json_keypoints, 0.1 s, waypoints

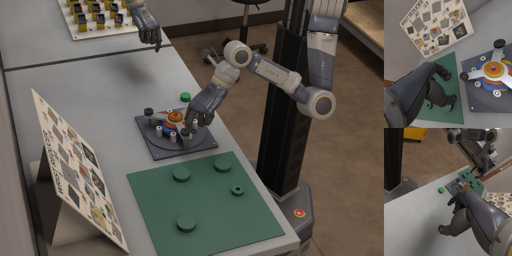R 349 -289 140, 0 0 -100, 0 100 0, 40, tips 15 9 124, 15 84 125, 6 43 74, -10 40 66, -21 39 60. L 480 134 114, -2 0 -100, -100 1 2, 46, tips 15 -15 125, 23 -76 126, 7 -76 125, -10 -41 66, -21 -39 60. Base. Camera 1349 1069 1125, -52 -58 -63, -77 64 4
{"right": {"points": [349.1, -289.6, 259.9, 349.4, -319.3, 139.8, 349.1, -259.3, 140.0], "thumb": [14.8, 8.7, 124.3], "index": [15.1, 84.3, 125.2], "middle": [6.5, 43.2, 74.1], "ring": [-10.1, 40.4, 66.3], "little": [-21.0, 38.8, 59.6]}, "left": {"points": [482.4, 133.6, 234.5, 447.6, 134.2, 115.0, 513.3, 133.4, 113.9], "thumb": [15.0, -15.3, 124.6], "index": [23.4, -76.2, 125.7], "middle": [6.6, -75.9, 125.3], "ring": [-9.9, -40.7, 65.7], "little": [-20.9, -39.0, 59.6]}, "base": [0.0, 0.0, 0.000]}

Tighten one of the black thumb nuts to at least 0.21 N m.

{"right": {"points": [341.1, -327.9, 258.0, 341.7, -357.7, 138.0, 341.1, -298.1, 138.0], "thumb": [14.8, 8.8, 124.3], "index": [14.6, 84.6, 125.1], "middle": [6.7, 43.3, 73.2], "ring": [-10.2, 40.4, 65.9], "little": [-21.1, 39.2, 59.3]}, "left": {"points": [499.3, 96.6, 225.9, 470.1, 93.2, 105.8, 529.0, 100.6, 106.0], "thumb": [15.0, -20.3, 123.6], "index": [23.4, -74.2, 124.7], "middle": [6.6, -74.9, 125.3], "little": [-20.5, -39.1, 59.8]}, "base": [0.0, 0.1, 0.000]}
